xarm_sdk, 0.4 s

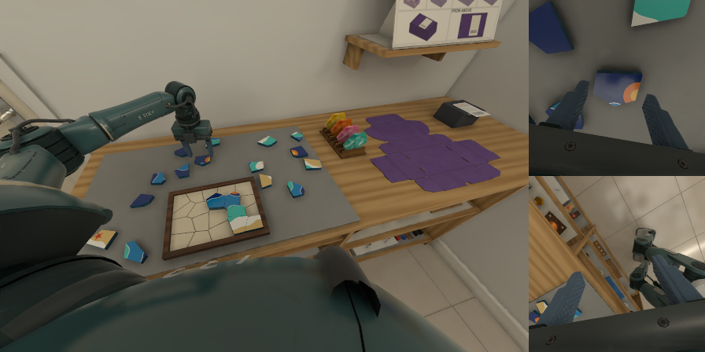R 311 -345 337, -1 0 -100, -96 -27 1, 80. L 500 406 51, 0 0 -100, 36 -93 0, 65. Base. Head 19 48. Camera 104 26 485, 63 22 -74, 33 -94 0
right.set_servo_cartesian([310.8, -345.0, 336.8, 179.3, 0.2, -74.2])
right.set_gripper_position(618)
left.set_servo_cartesian([499.9, 405.8, 51.3, 179.8, -0.1, 21.4])
left.set_gripper_position(498)
base.move(0.0, 0.0, 0.0)
head.move(19.2, 48.1)

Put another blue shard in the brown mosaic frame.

right.set_servo_cartesian([310.8, -344.9, 336.9, 179.3, 0.2, -74.2])
left.set_servo_cartesian([499.5, 405.7, 48.8, 179.9, -0.2, 21.5])
head.move(19.1, 48.0)
